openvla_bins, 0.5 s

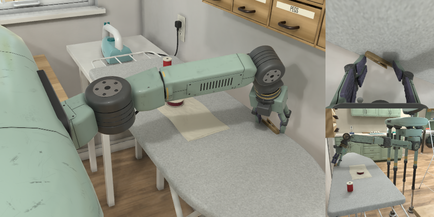R 306 34 1008, 29 54 79, -86 -22 47, 60. Camera 1429, 1 -87 -49

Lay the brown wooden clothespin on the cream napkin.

128 127 128 128 127 128 97
